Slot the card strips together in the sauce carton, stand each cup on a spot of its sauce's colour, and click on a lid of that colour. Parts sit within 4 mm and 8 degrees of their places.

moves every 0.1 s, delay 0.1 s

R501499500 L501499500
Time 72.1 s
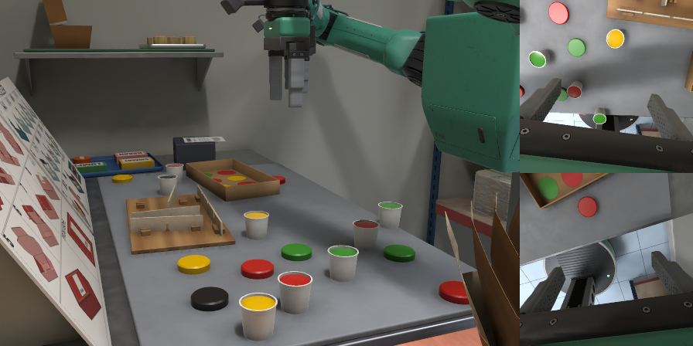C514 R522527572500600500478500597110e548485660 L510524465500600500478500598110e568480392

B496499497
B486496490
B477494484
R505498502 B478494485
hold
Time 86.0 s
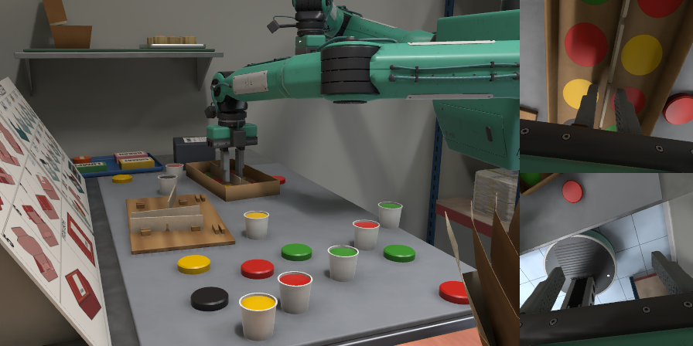C514 R531527580500600500481500598110e560485667 L484579551500600500590500544022e540511476

L501479498
L499470493500497500500
L498466485500493500500
L495469473500487500500e500483479
L493478462500483500500e500485472
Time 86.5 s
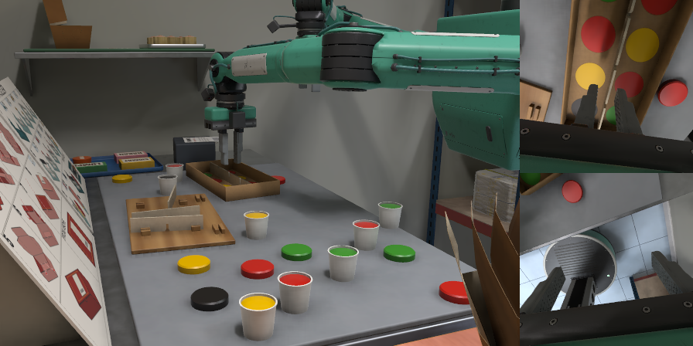C514 R531527580500600500481500598110e560485667 L483565545500600500585500553022e539504471

L491488455500481500500
L491495453500481500500
L491497453500481500500
L491499453500480500500
L491499453500480500500e504500471
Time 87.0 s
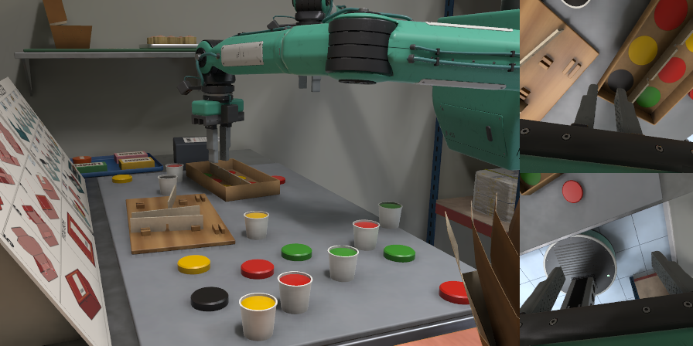C514 R531527580500600500481500598110e560485667 L477562522500600500562500579022e540501452

L491499453500481500500e505497473
L491499453500481500500e506497474
L491499453500481500500
L491499453500481500500
L491499453500480500500
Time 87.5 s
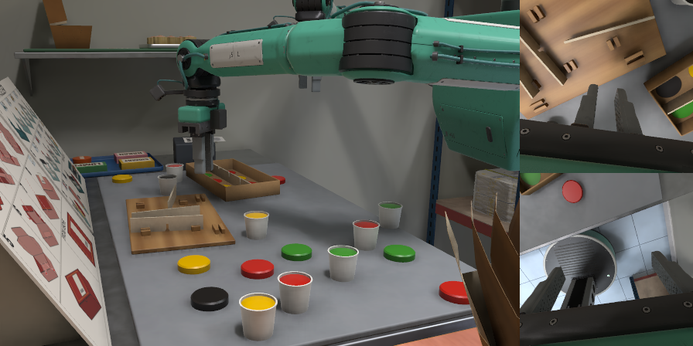C514 R531527580500600500481500598110e560486667 L471562497500600500531500595022e543500437

L491500453500480500500
L491500454500481500500e507500482
L492503455500482500500
L492505457500482500500
L494510466500485500500
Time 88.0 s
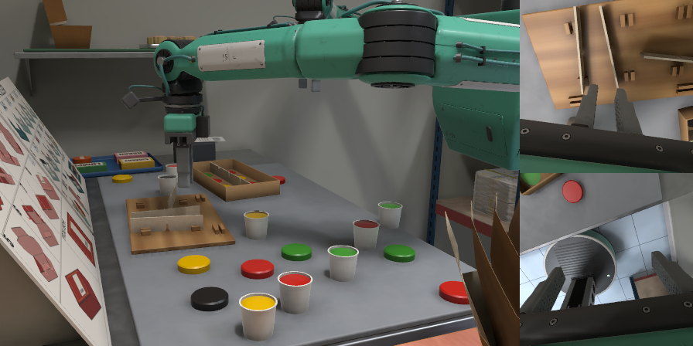C514 R531527580500600500481500598110e560485667 L466563476500600500500500600022e546501429

L496511476500489501500
L499507489500494501500
L501502495
L501499499
hold
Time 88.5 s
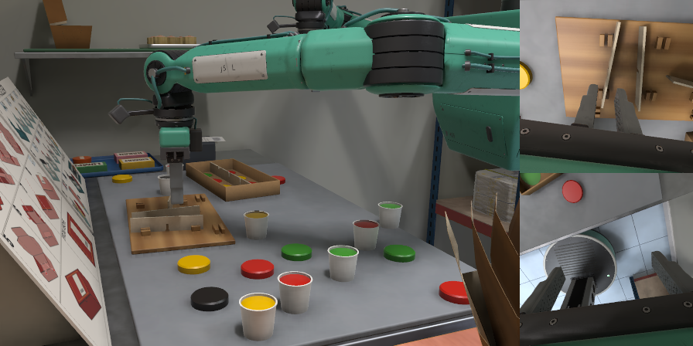C514 R531527580500600500481500598110e560485667 L464567468500600500486500599022e547504424

L501501500
L501509500
L501518500
L502521500
L502518500e496509505
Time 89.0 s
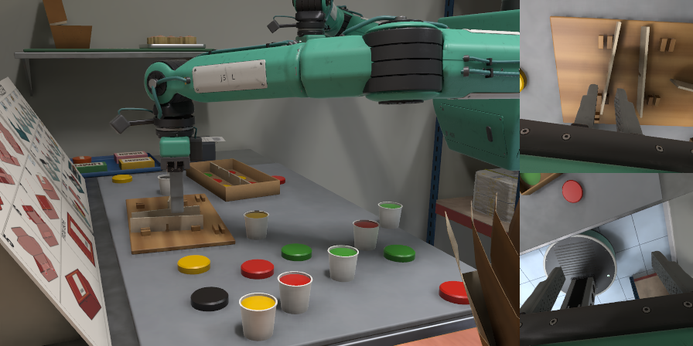C514 R531527580500600500481500598110e560485667 L464573468500600500486500599022e547507425

L502513500e497504505
L501508500500500500500e497505505
L501503499e498503505
Le498503503
hold
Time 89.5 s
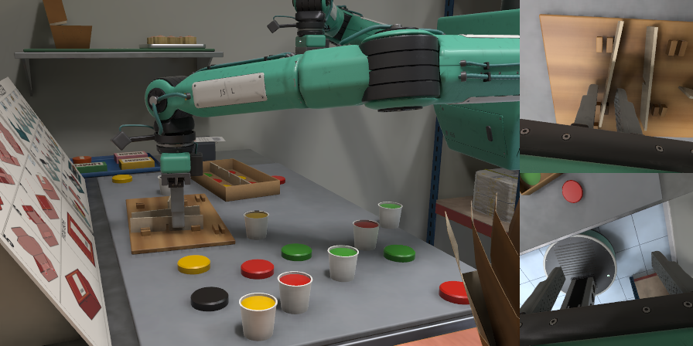C514 R531527580500600500481500598110e560485667 L464577468500600500486500599022e547508426

L501499499500500500478
hold
hold
hold
hold
hold
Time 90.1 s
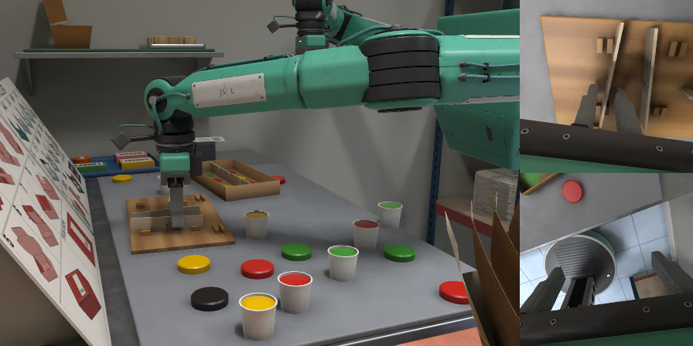C514 R531527580500600500481500598110e560485667 L464577468500600500486500599018e547509426

hold
hold
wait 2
L502490499
L502479501
L503467507500499500500
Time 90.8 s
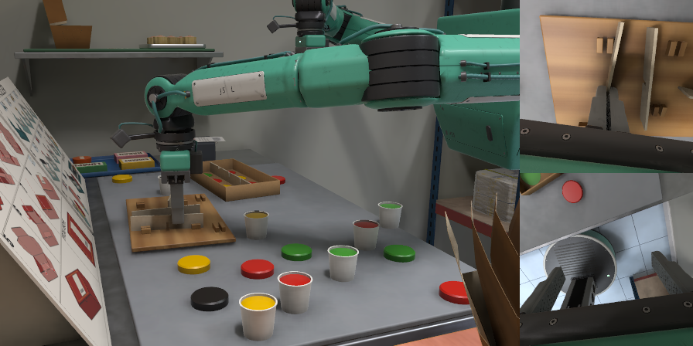C514 R531527580500600500481500598110e560485667 L465575468501600500486500599002e547508425

L505462517500498501500
L509466533501497501500e496482512
L512476546501495500500e493486520
L513488554501495500500e491494525
L514496556501495500500e491499527
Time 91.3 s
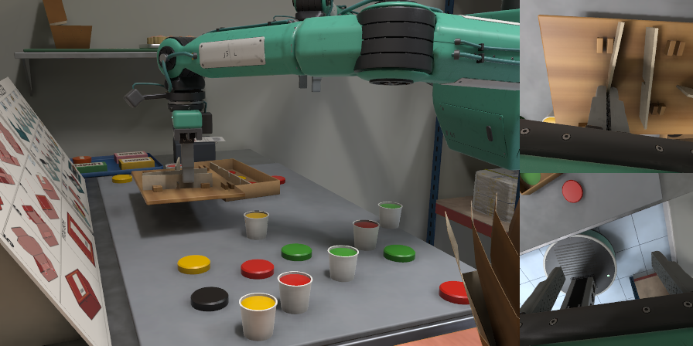C514 R531527580500600500481500598110e560485667 L468561483500600499480501598002e546500430

L514499557501495500500e491501530
L514498556501494500500e491499533
L514497556501494501500
L515498556501495501500
L515498556501495500500
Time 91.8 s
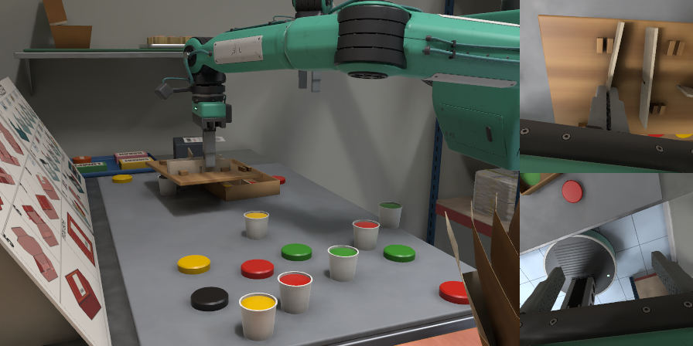C514 R531527580500600500481500598110e560485667 L476561516500600499470501595002e541498449

L514498556501495500500e495502541
L514498556501494501500e497499542
L514499555501495501500e499500543
L514502554501495501500
L513507550501495500500
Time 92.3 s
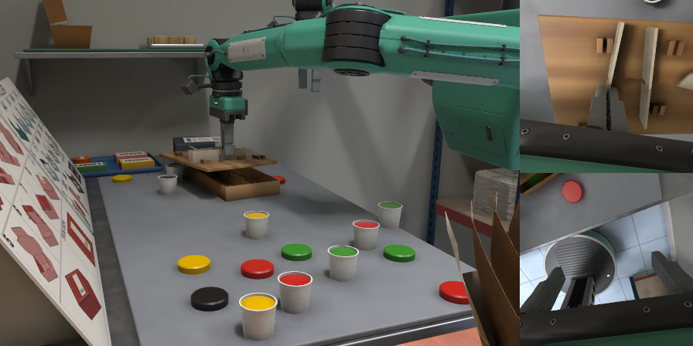C514 R531527580500600500481500598110e560485667 L483561542501600499461501592002e539498466

L510513539501496501500
L507515528502497501500
L504511517
hold
hold
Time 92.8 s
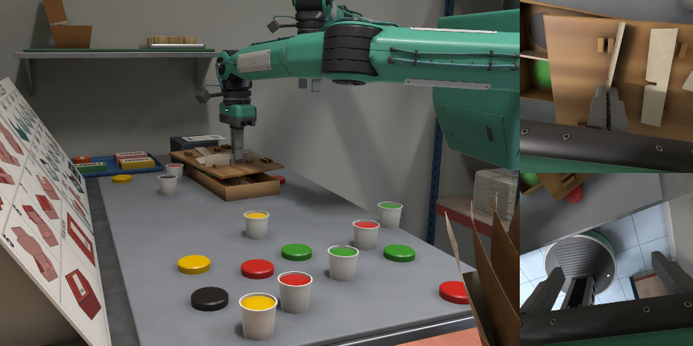C514 R531527580500600500481500598110e560485667 L487567557501600499457501590002e540503481

hold
L502497496
L503495492
L504492487
L506489486
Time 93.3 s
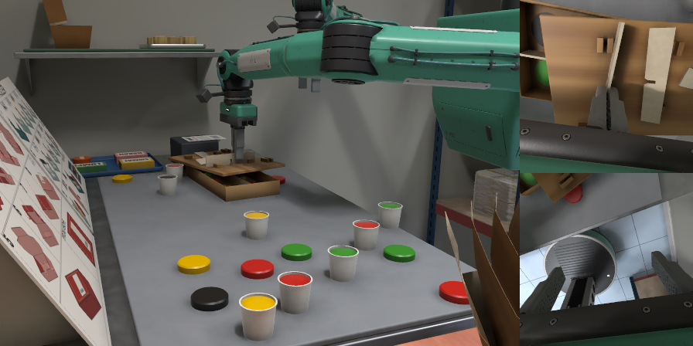C514 R531527580500600500481500598110e560485667 L487566555500600499456501590002e540502478

L506486485e499491484
L504484485501501501500e500490483
L501484482501502500500e500492483
L499486479501502500500e500493482
L496490474501503500500e500495480
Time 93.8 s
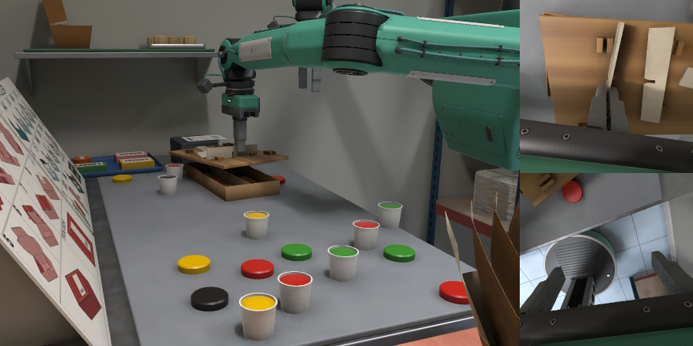C514 R531527580500600500481500598110e560485667 L488560547501600500458501591002e540498470

L494494471501503501500
L493497469500503501500
L492497467500503501500
L491498465501504500500
L490498462501504500500
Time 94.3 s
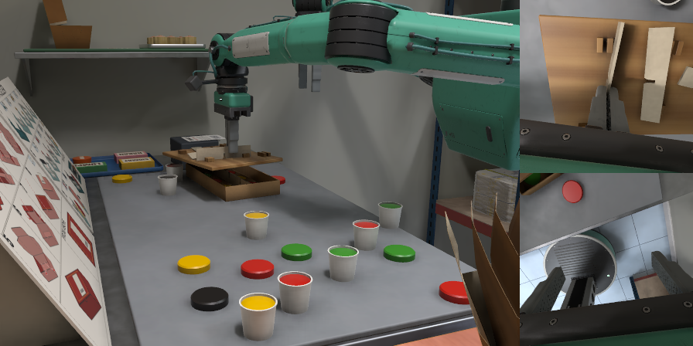C514 R531527580500600500481500598110e560485667 L484558530500600500464500593002e540497455

L489498460501504501500e503499475
L489498459501504501500
L489497457501504501500
R500500498500501500460 L488498454500505500500
R493503489499504500460 L487498453500505500500
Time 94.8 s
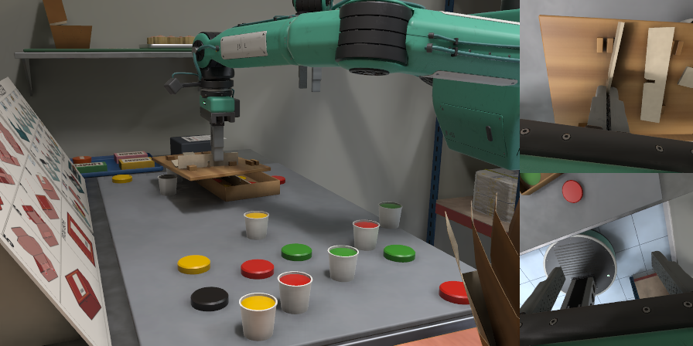C514 R531527580500600500482500598106e560485667 L477558508500600500472500596002e542497441

R485506479497509499460 L488498454501505500500e505502479
R477510469495513498460 L488498456501504501500e505500481
R473511463495515498460 L489498458500504501500e505500484
R471513461494517498470 L490498461500504501500
R470513460494518499500 L491498462501504501500
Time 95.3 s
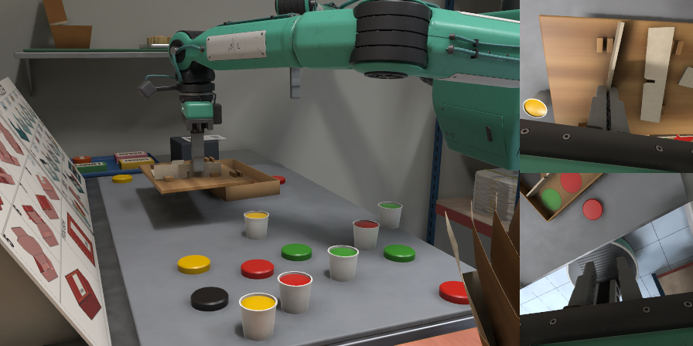C514 R518532564503600492505508600016e548484656 L470558486500600499480501598002e545498431

R469513460494518499500e473500470 L491498464501504501500
R469512459494517499500e474499468 L492499467501504500500
R469512459493517499500e476501469 L493504472
R469513459493518499500e477504468 L494510476500502500500
R469513460493518499500e478506468 L497516485
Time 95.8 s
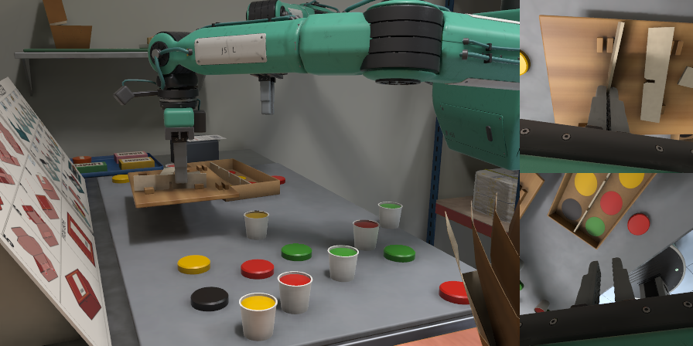C514 R501539544502598480536518592016e535484641 L465561470500600500485500599002e547500426

R469513460493517498500e479507467 L499519492
R468512460493517498500 L500520497501500501500
R469513460494518499500 L501518499
R470517460494518499500 L502516500
R473521461494517499500 L502513500
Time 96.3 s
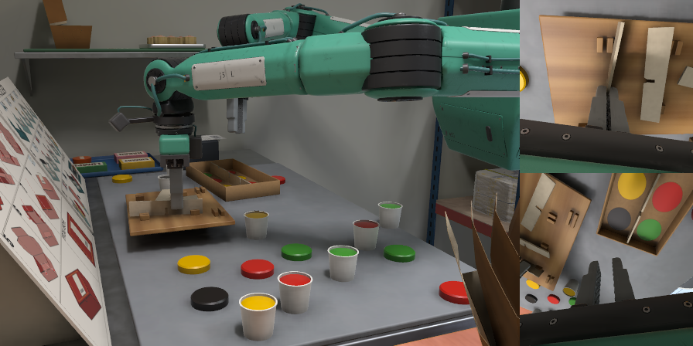C514 R486546525498596471560524576016e527486627 L464571468500600500486500599002e547505425

R475526464493517499500 L501511500
R477529465493518499500 L501510501
R479531468494517499500 L501507501
R482529470494516499500e491516471 L502505500
R486524476495513499500 L502502500
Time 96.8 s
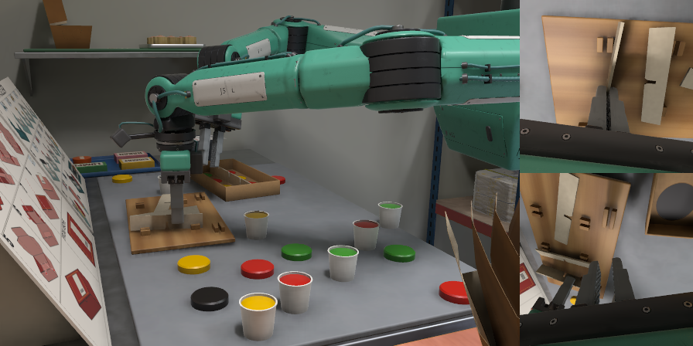C514 R473561507491592463581528552016e520495612 L464577468499600500486499599002e547508425

R490517483496510500500 L502501500500500499500
R494509491498505500500
hold
hold
hold
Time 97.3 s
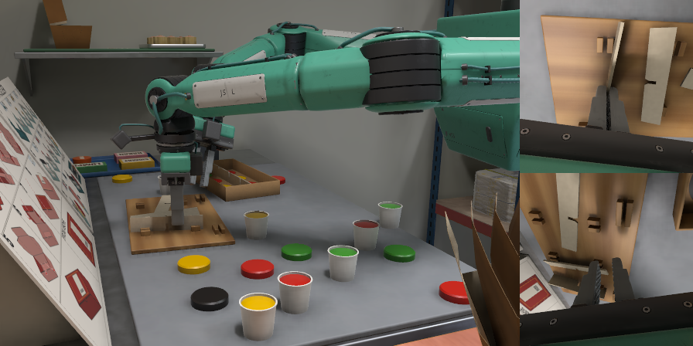C514 R469567501488591460586530541016e518499604 L464577468500600500486500599002e547509425

hold
hold
R502498501
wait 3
R494504496
R487509493
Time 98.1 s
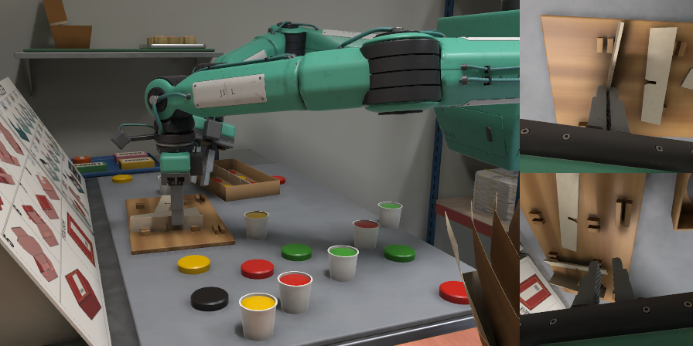C514 R469567501488591460586530541016e518499604 L464577468500600500486500599002e547509425

R486514493
R489514494
R493515497500501501500
R496513498
R500512499
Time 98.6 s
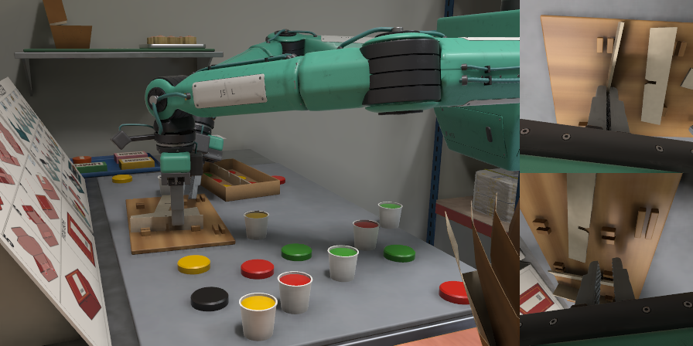C514 R463575498487591460587530540016e517505598 L464577468500600501486499599002e547509425

R501510500
R501507501
R501509501 L501499500
hold
hold
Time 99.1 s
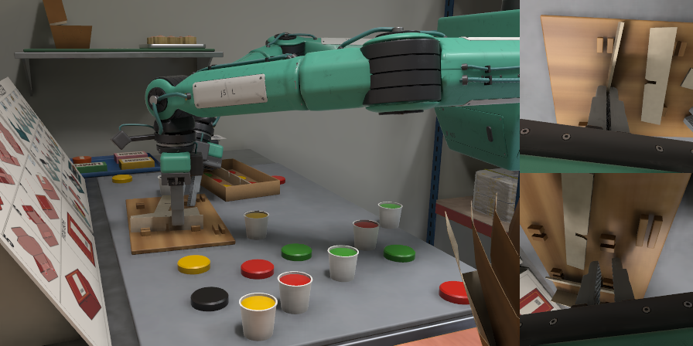C514 R463577498487590459587530540015e517506598 L464577468500600501486499599002e547509425

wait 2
L501497500
L501496500
L501494500
L501492500
L501490500
R501510501 L501488500
L501487500
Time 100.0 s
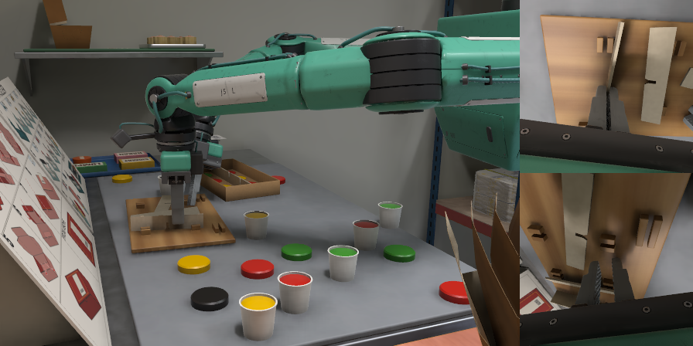C514 R463577498487591460587530540015e517506598 L465576468500600500486500599002e547509425

L500487500e499491504
L500487500e497493505
L500487500
hold
hold
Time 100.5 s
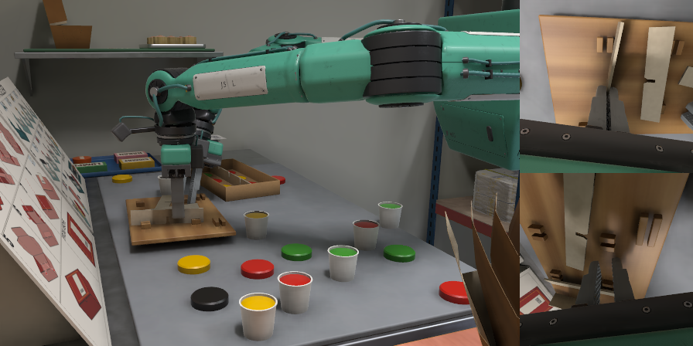C514 R463576498487590459587530540015e517506598 L465574468500600500486500599002e547507425

hold
L500491499500500501500
L501491499500500503500
L501490499500500504500
R500514500 L500490499500501504500
L500490499499501503500
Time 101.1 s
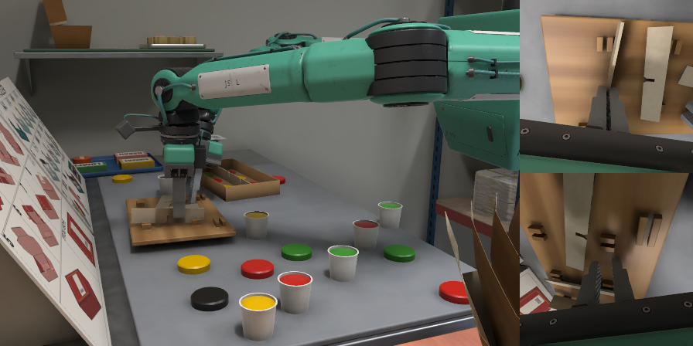C514 R463576498488591459587530540015e517506598 L465574468495600500486500599002e548506422

L500491499499500503500
L500491499500500504500
L500491499500500504500
L501491500500501503500
L501492500500501502500
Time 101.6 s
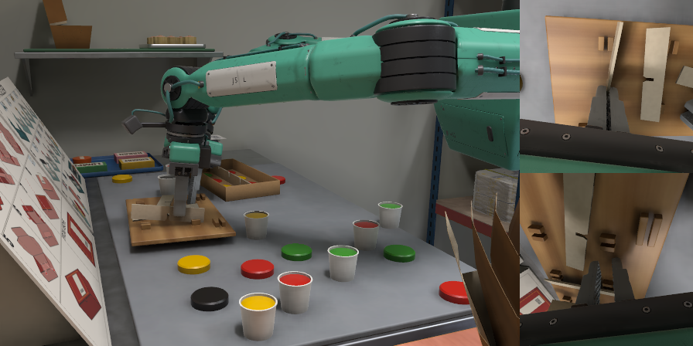C514 R463576498487591460587530540015e517506598 L465573468488599499485500599002e550505419

L500492500500501502500
L500492500499501502500
hold
L501494499500501501500
L501500500
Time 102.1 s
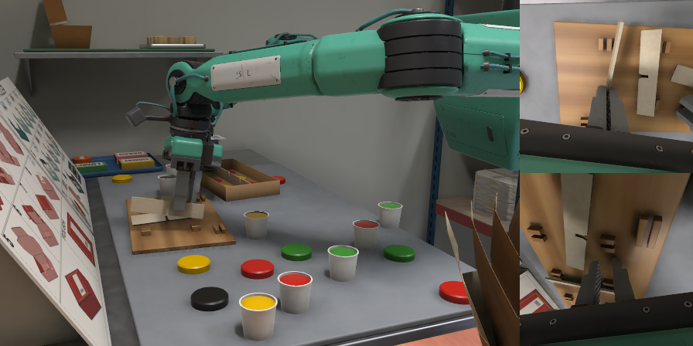C514 R463577498487591460587530540015e517506598 L465570468485599498486500599002e551504418

L500502500500500500500
hold
R501508500
R500497500
R501484500500499500509
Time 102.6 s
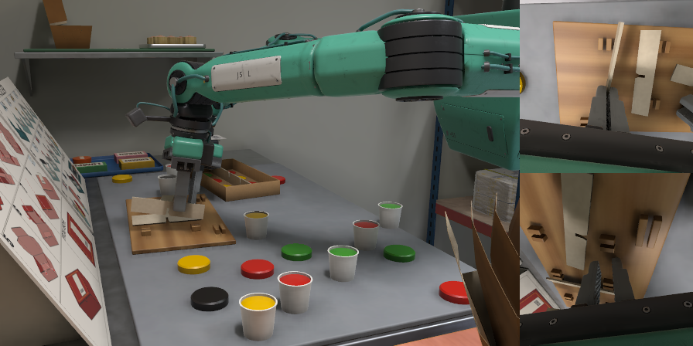C514 R463577498487591460587530540015e517506598 L465571468485599498486500599002e551504418

R502468502500498501500
R506458507501495501500
R513457517504490501500 L503498500
R520463528506487502500e506478523 L502498500
R525476538506485502500e508482532 L501490500
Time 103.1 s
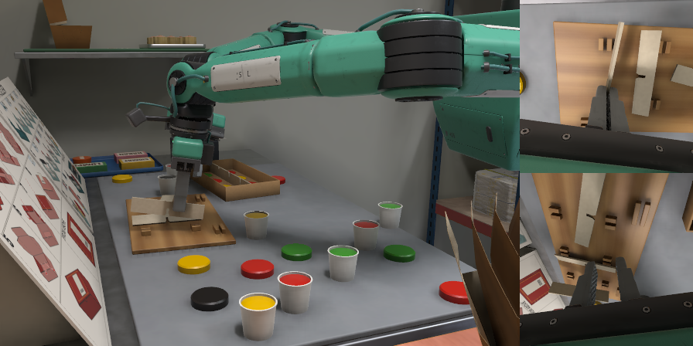C514 R466560503490592462582529550024e518499602 L465571468485599498486500599002e551504417

R529489545506484501500e510489538 L502480503
R532496548506484501500 L506476514
R532499548507484501500 L511478528500498499500
R532500548507484501500 L515484541500496498500e491490520
R532501548507484501500 L518492548500495497500e489492525
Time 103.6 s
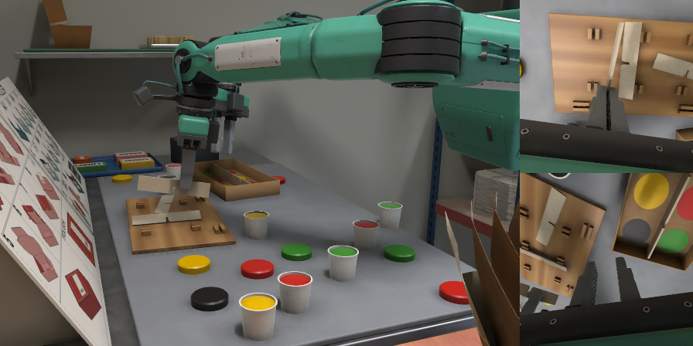C514 R483556528497596472561524575024e526491627 L469561478486599498483500599002e549498421

R532501549507484501500 L520498551501494497500e488496527
R531500548507484501500 L520499552501493497500
R531500547507484501500 L520500552502493497500
R531500547507484501500 L520499552502494497500
R531500548507484501500e525500535 L521500551501494497500e490500533
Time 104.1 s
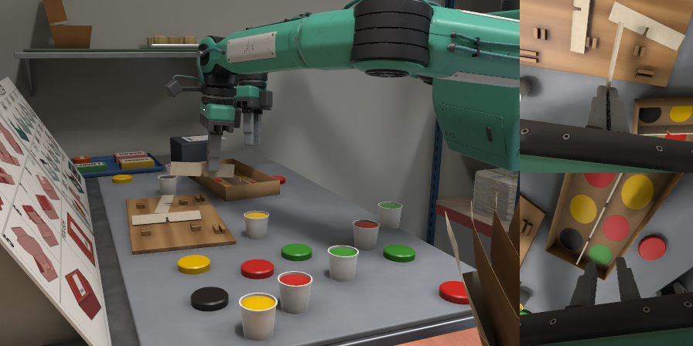C514 R499556553500598483537516592024e537491646 L479561505492600498472499596002e544497435

R532500548507484501500e527500534 L520500551501494497500e490499536
R532500548507484501500e529503534 L520500551501494497500
R531501547506484501500e531507533 L520501551502493497500
R530502545506485501500e532508531 L520504549502494497500
R528505542506486501500 L518508545501494497500
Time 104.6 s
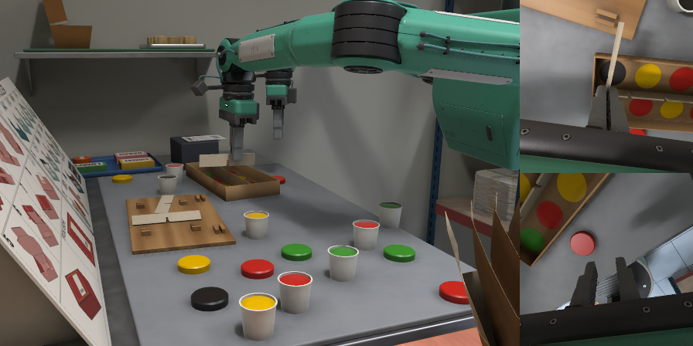C514 R515557577501600493509507599024e554493664 L489562532498600499461500592002e540497453

R523508534506488501500 L514513534501495498500
R516510525505491501500 L510515523501496499500
R509507512503495500500 L505511510
hold
hold
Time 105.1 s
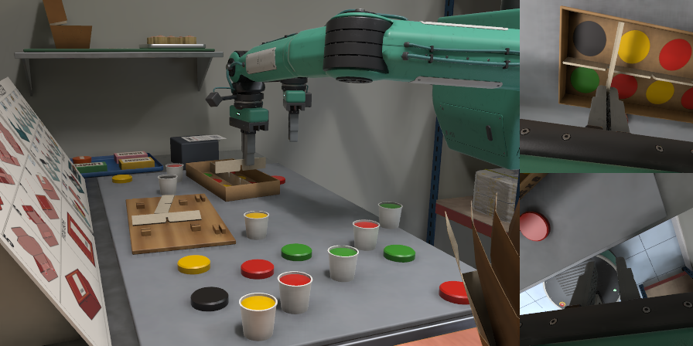C514 R522560588500600500495500600024e562497671 L494568543500600500456500590002e539501462

hold
R501499500 L501502499498500503500
L500506498497500506500
L500508498497500506500
L501508498
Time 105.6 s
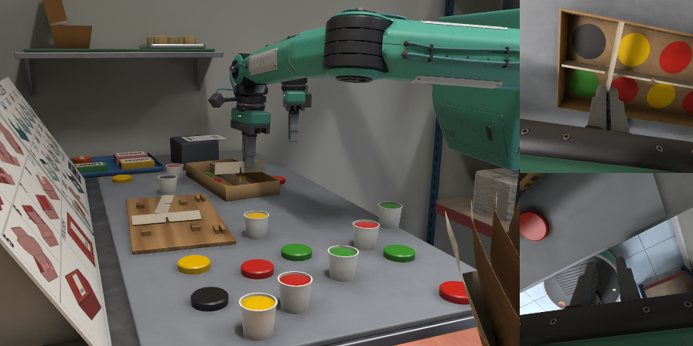C514 R522560588500600500496500600024e562497671 L493570542494600497456500590002e539501462

L502505500
L503503501
L503503500501500498500
L502505499502500497500
L500506499503500496500
